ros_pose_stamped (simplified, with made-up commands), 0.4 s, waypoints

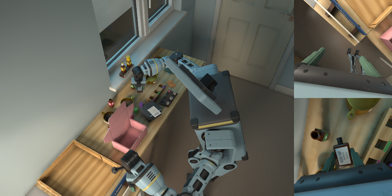R 509 -456 922, 2 -17 -98, -100 -7 -1, 45. L 459 384 1115, 0 0 -100, 0 -100 0, 110. Base. Camera 291 927 2362, 8 -66 -75, -100 -6 -6
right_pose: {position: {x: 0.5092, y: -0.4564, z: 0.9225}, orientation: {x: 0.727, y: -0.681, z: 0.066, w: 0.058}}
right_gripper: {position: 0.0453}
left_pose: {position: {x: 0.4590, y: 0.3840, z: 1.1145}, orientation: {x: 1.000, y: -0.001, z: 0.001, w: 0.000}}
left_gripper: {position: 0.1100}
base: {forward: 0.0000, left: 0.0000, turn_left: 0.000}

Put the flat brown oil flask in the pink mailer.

right_pose: {position: {x: 0.4856, y: -0.3862, z: 0.9704}, orientation: {x: 0.778, y: -0.623, z: 0.065, w: 0.046}}
right_gripper: {position: 0.0376}
left_pose: {position: {x: 0.4589, y: 0.3840, z: 1.1143}, orientation: {x: 1.000, y: -0.001, z: 0.001, w: 0.000}}
base: {forward: -0.0001, left: -0.0001, turn_left: 0.000}
